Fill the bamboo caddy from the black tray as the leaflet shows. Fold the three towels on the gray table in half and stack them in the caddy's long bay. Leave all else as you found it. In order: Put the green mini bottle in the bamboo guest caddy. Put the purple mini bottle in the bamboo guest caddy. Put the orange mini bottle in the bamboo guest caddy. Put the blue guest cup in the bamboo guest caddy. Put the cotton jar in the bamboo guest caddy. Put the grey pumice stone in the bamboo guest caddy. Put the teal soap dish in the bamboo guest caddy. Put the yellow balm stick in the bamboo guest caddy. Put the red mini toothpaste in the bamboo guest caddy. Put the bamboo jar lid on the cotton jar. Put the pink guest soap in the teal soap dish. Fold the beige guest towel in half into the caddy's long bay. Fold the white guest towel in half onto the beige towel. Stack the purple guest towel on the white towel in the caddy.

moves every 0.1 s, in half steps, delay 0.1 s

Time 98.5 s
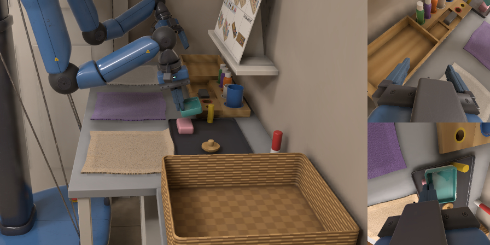C525 R505641583524597502597476509003e418614566 L501628705541574447420500439094e418610689

R496498589
R497498591
R500498591500500503500
R505498591499500506500
R510498590501500507500
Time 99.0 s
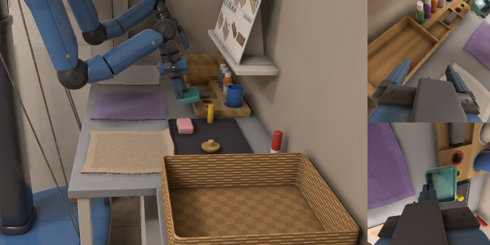C525 R505641608522598501597478509003e425612574 L501628705541574447420500439094e418610689

R511498589500500510500
R511498589500500510500
R511498589500500510500
R514496589500500510500
R514498589499498508500
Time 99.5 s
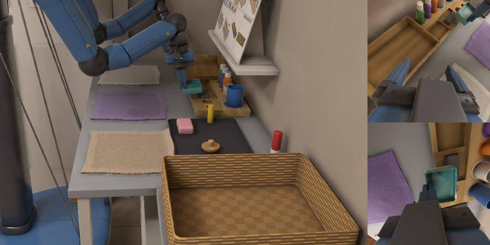C525 R508642633512599501599488509003e438604588 L501628705541574447420500439094e418610689

R516500588499498508500
R523508585500500510500
R529514580500500510500
R525520565502500509500
R521522550502500506500
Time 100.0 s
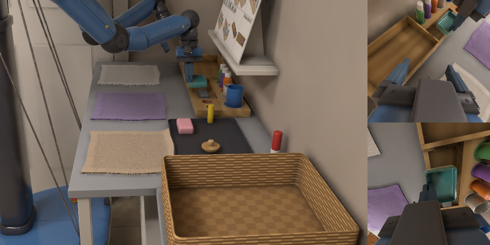C525 R514644654503600500599497510003e449591602 L501628705541574447420500439094e418610689

R515522531
R508520516500500500500
R504512505
hold
hold
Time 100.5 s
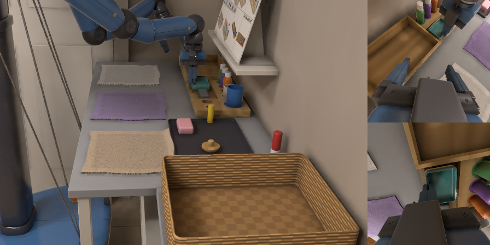C525 R517649660500600500600500510003e456581609 L501628705541574447420500439094e418610689

hold
hold
R501502502
R503504503
R501504502
R501506502
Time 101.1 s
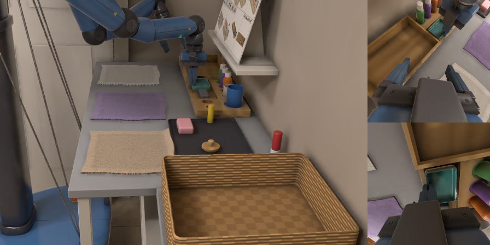C525 R517650661500600500599500510003e456581609 L501628705541574447420500439094e418610689

R500506500
R500504500
R500506500
R500506500
hold
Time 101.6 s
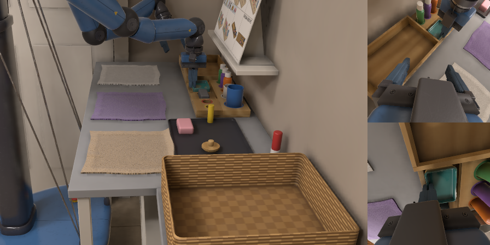C525 R517653661500600500600500510003e457580610 L501628705541574447420500439094e418610689

hold
hold
R499502498501500502511
hold
hold
hold
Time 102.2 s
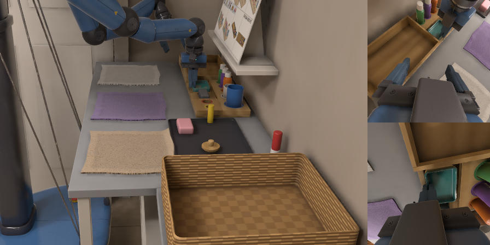C525 R517652661500600500599500510003e457580609 L501628705541574447420500439094e418610689

hold
hold
hold
hold
R500480497500502500500
R499458493502506499504
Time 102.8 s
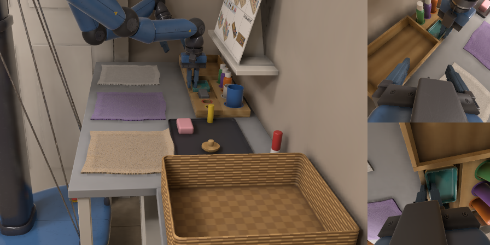C525 R517651660500600501600500509014e457581609 L501628705541574447420500439094e418610689

R496456480505516496500
R494468464509528492507
R493478457511532491500
R492484455511532491500
R492486455511534491500
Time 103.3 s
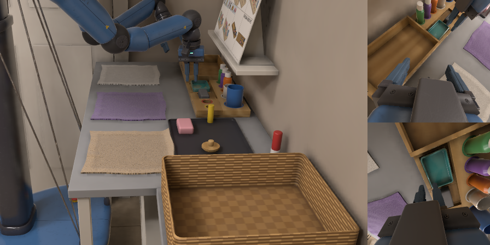C525 R515643651508599508599493485021e448594598 L501628705541574447420500439094e418610689

R493488454511534491505
R493486454511532491500
R493486454511532491500
R495488453510534490500
R496492451510534490504
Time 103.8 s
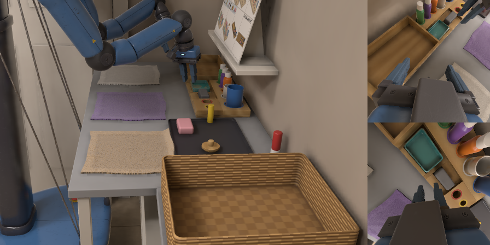C525 R514639639521597514588488454026e438604587 L501628705541574447420500439094e418610689

R498494447511532491500
R503498443511532491500
R506498441511532491500
R504498439511532491503
R503498441511532491500
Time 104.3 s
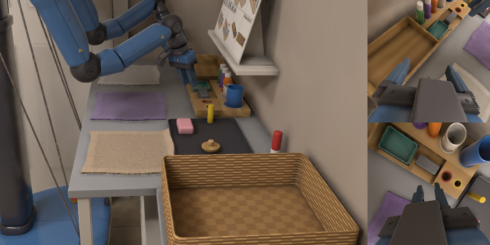C525 R514638623534593516568487428033e428610577 L501628705541574447420500439094e418610689

R503500441511532491500
R503500441511534491500
R504498439511534491503
R504498439510532490500
R504498439510532490500
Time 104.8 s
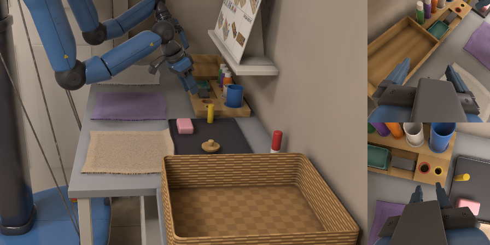C525 R515638606546588513541491409036e419613570 L501628705541574447420500439094e418610689

R509502436511532491500
R516506435511532491500
R521512441509528492500
R525514448505522493500
R521512462503516495500
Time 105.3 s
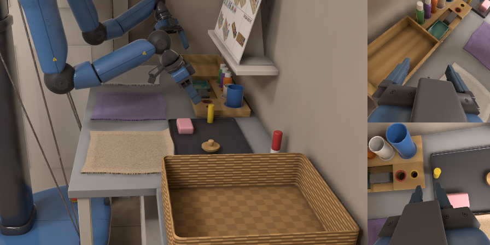C525 R520640589556583506514498401036e414614566 L501628705541574447420500439094e418610689

R515508474503512497500
R507504486
hold
R500500500
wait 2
R514508501502500499500
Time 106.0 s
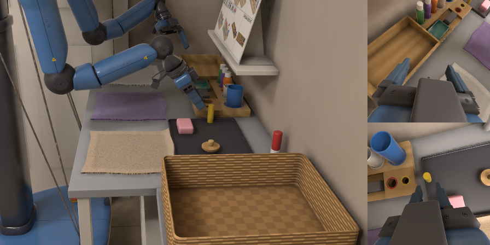C525 R522641586557582504509499400036e414614565 L501628705541574447420500439094e418610689

R528518503502500499497
R534522503
R533520502502500499500
R524514501
R514508501
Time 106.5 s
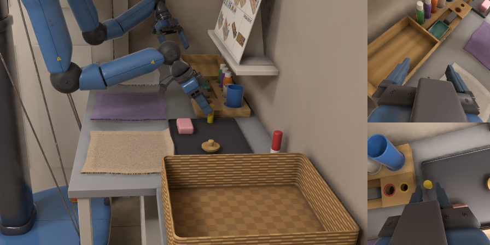C525 R530646586557582505509501400033e420613566 L501628705541574447420500439094e418610689

R510506502
R508504501
R506502501
hold
R500500500
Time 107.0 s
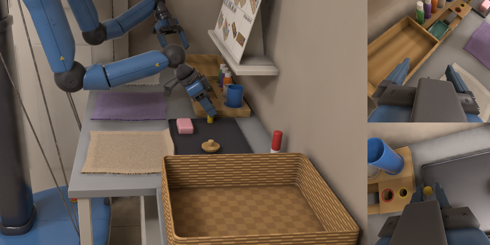C525 R532647587558582506509501400033e421613567 L501628705541574447420500439094e418610689

hold
R500500500500500500496
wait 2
R500498500500500500496
hold
R499498498500500500496
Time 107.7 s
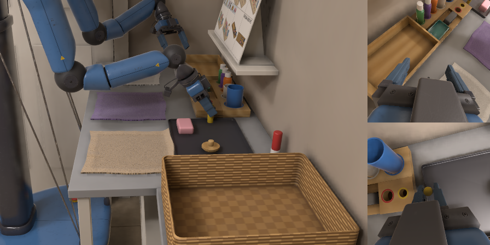C525 R532647587558582506509501400026e422613567 L501628705541574447420500439094e418610689

R499500498
R500500500500500500496
hold
R500500500500500500496
hold
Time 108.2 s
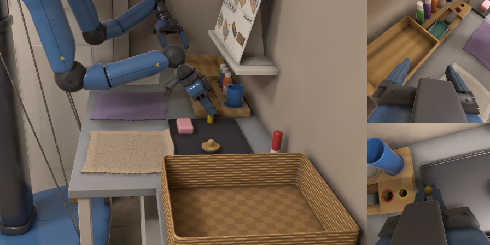C525 R532647587558582506509501400019e422613567 L501628705541574447420500439094e418610689

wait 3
R498486501
R498472501
R501458504
R500450513
R500464531
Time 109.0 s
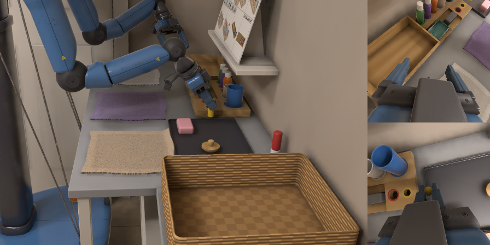C525 R532639588558582506509501400019e423613568 L501628705541574447420500439094e418610689

R502482550498500501500
R503494560
R500500560
R498508548
R498514535500498500500
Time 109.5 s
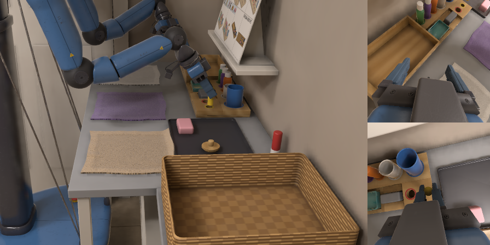C525 R532638603557582505509500400019e427611572 L501628705541574447420500439094e418610689

R499516521
R499514511
R499508506
hold
R500500500
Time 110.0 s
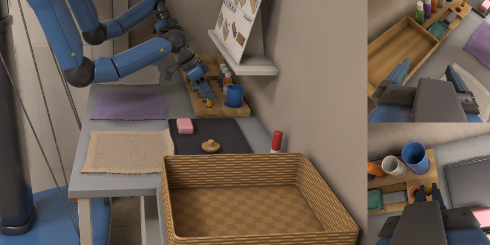C525 R532641606557582505509500400019e427611573 L501628705541574447420500439094e418610689

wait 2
R500502500
R500506500500502500500
R500510500
R500514500
R500514500
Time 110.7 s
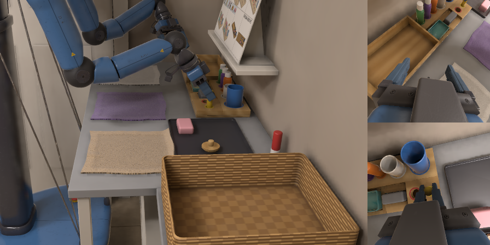C525 R533643606557582505509500400019e427611573 L501628705541574447420500439094e418610689

R500514500
R500516500
R499514498
R497508500
hold
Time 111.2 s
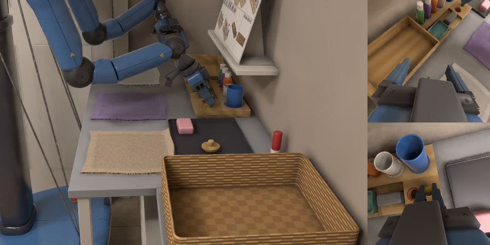C525 R533646606557582505509500400019e426611573 L501628705541574447420500439094e418610689

hold
R500502500
R500502500501500502515
hold
hold
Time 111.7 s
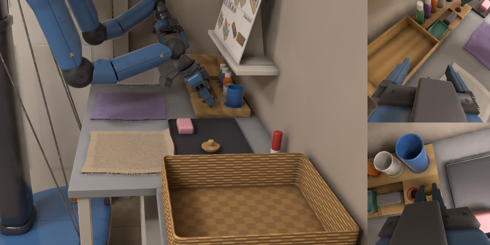C525 R532646606557582505508500400023e426611573 L501628705541574447420500439094e418610689

hold
hold
hold
hold
hold
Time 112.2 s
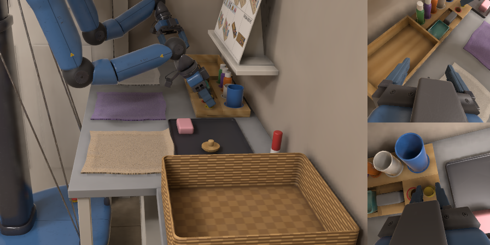C525 R532647606557582505509500400034e426611573 L501628705541574447420500439094e418610689

hold
hold
hold
hold
R486484499
R471466493499500498503
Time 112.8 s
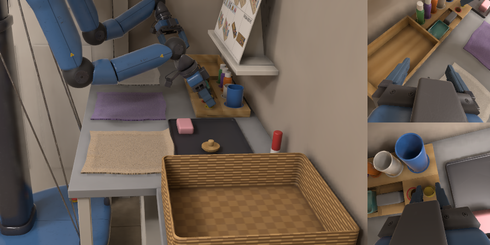C525 R532646606557582505508500400034e425612572 L501628705541574447420500439094e418610689

R461454478
R463450458500500500505
R484464433500500497500
R506482412499500496500
R516492404499500496500
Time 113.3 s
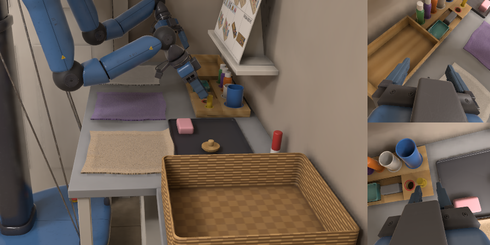C525 R525636594559581505509500400039e418614567 L501628705541574447420500439094e418610689

R519494404501500494503
R523496406
R527496407499500496500
R536498411499500496500
R541502412499500496500
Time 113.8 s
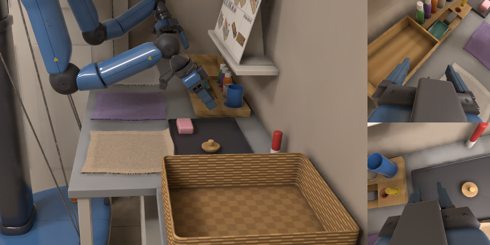C525 R532634568562578505509500400042e420613563 L501628705541574447420500439094e418610689

R544502412501500494500
R545502413501500494503
R545502413
R545502416500500497504
R553504423501502494500
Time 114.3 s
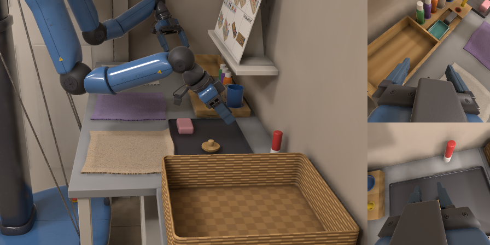C525 R544635544565576506510500400042e432610556 L501628705541574447420500439094e418610689

R559506430
R560510450
R555512473499500498500
R545510489
R532506495
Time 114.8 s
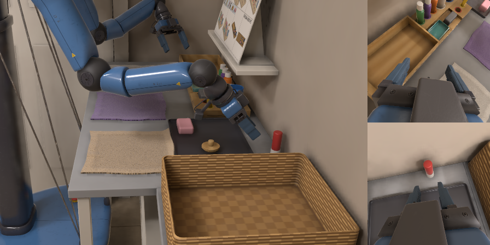C525 R560638530567574506509500400046e446603549 L501628705541574447420500439094e418610689

R514502499
hold
hold
hold
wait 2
R517510502500500500497
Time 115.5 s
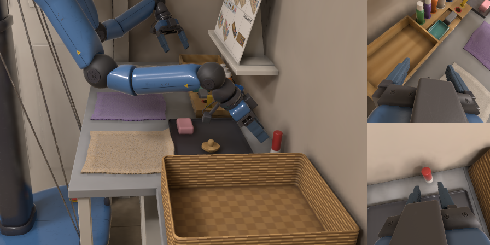C525 R563638529567574506509499400046e447602549 L501628705541574447420500439094e418610689

R534520503501500502496
R541522503
R538522502
R528516503
R520508502
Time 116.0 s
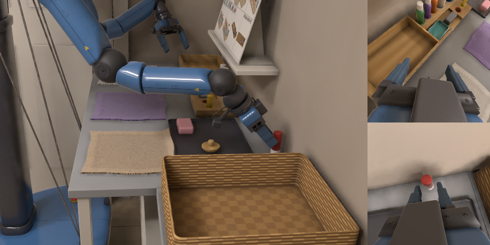C525 R572644530566575506510500400042e457596548 L501628705541574447420500439094e418610689

R514504501
R513504500500502500497
R508504501500502500497
hold
hold
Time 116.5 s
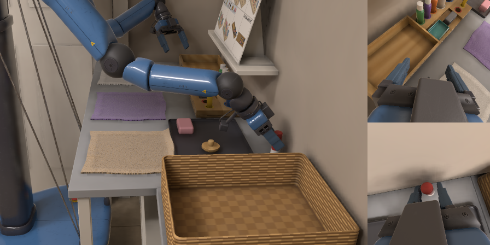C525 R575646530566575506509500400041e460593547 L501628705541574447420500439094e418610689

hold
hold
hold
R500498500500500500496
hold
R500500500500500500496
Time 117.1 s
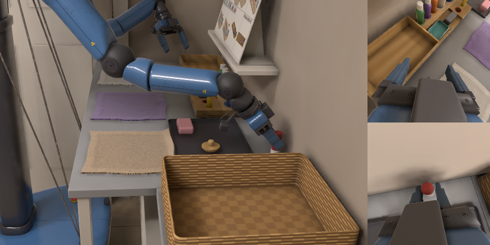C525 R575645530566575506508500400035e460593547 L501628705541574447420500439094e418610689

hold
R499498498500500500496
hold
R500500500500500500496
hold
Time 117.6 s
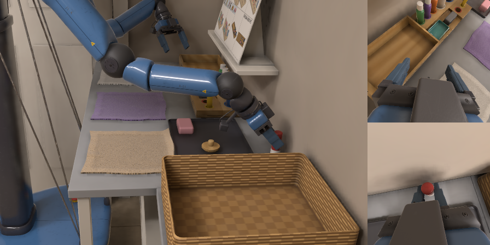C525 R575645530566575506508500400027e460593547 L501628705541574447420500439094e418610689

R498498501500500500496
hold
hold
hold
R494480499
R484460500
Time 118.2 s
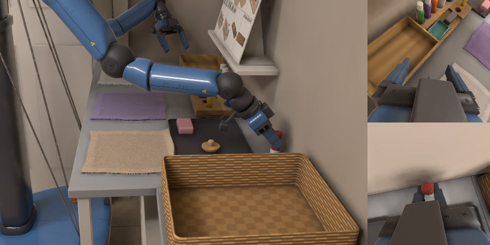C525 R575645530566575506509500400027e459594548 L501628705541574447420500439094e418610689

R462450508
R442448514
R425460523
R416474527
R413484530
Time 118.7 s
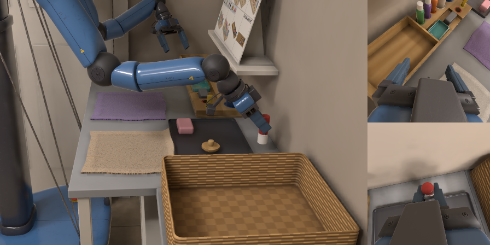C525 R563633533566575505508500400027e448602550 L501628705541574447420500439094e418610689

R416486533
R426486545500498500500
R437486559
R454488574
R469492585
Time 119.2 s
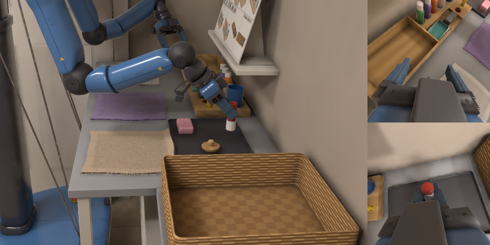C525 R540628547566574506509500400026e426612558 L501628705541574447420500439094e418610689

R474494588
R476494590
R476492590
R476492590
R479492587
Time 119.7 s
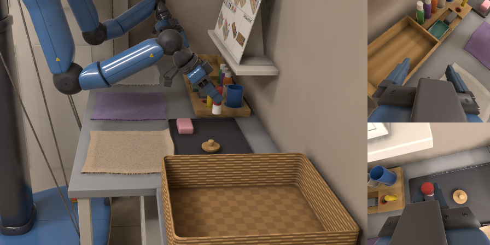C525 R534627569566575506509500400026e421613563 L501628705541574447420500439094e418610689

R483494589
R488496593
R491498593
R493498592
R497498591
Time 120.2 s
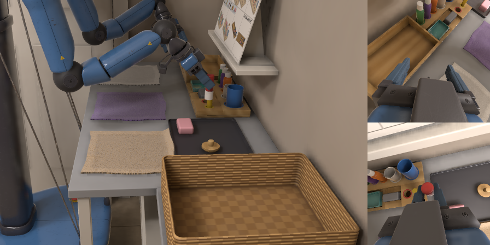C525 R529625597566575506509500400026e421613570 L501628705541574447420500439094e418610689

R500510588
R501526580
R505540553
R507548528502498499500
R506542511
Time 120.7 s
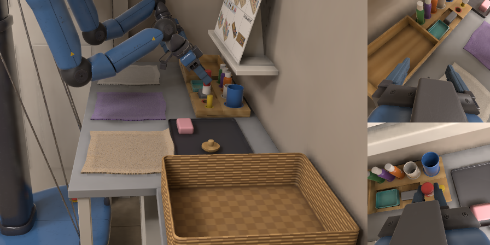C525 R530632616566574506509500400026e424612575 L501628705541574447420500439094e418610689

R503530503
R501514502
hold
hold
hold
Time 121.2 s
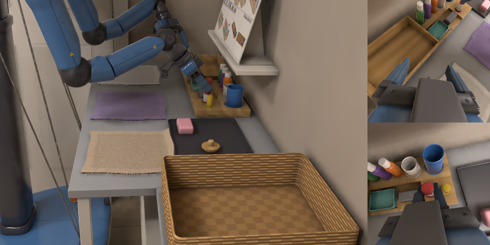C525 R530638617567574507510500400026e424612575 L501628705541574447420500439094e418610689

hold
R500502500
R501506502
R501510502499502498500
R501512502
R498514501
